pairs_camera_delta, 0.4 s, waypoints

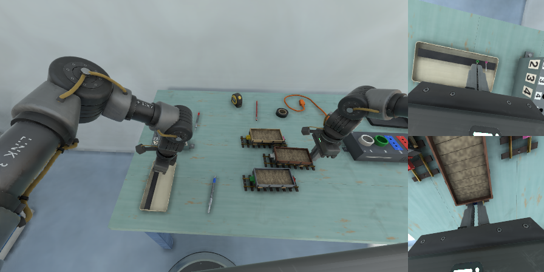R 454 86 730, 0 65 76, 8 -76 64, 9. L -183 128 697, -40 56 72, 9 -76 64, 1. Base. Head -6 50. Camera 1486, 0 -64 -76

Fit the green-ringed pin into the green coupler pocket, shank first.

R: position x=-11 y=-19 z=-24 rotation rx=-0.5 ry=+0.5 rz=+0.0 grip=+1 | L: position x=+4 y=-4 z=-5 rotation rx=+0.0 ry=+5.8 rz=+2.8 grip=-1 | base forward=+0 left=+0 turn_left=+0.1 | head pan=+0.9 tilt=-0.3
